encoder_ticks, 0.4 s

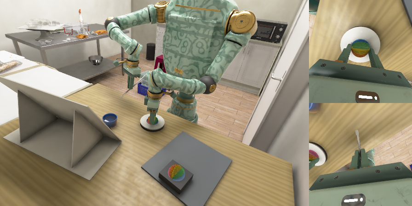R joints 74 39 -96 115 -146 96 64, 385 -149 97, 10 -2 -99, -23 -97 0, 6. L joints 26 -5 -25 86 131 139 96, 442 78 35, 1 1 -100, 84 54 2, 52. Torso joints 450. Base. Camera 967 501 554, -66 -53 -54, -66 75 7
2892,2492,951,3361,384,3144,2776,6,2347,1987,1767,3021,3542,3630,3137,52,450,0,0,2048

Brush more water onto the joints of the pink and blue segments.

2892,2492,951,3360,384,3144,2776,0,2350,1986,1771,3014,3547,3631,3134,51,450,0,0,2048
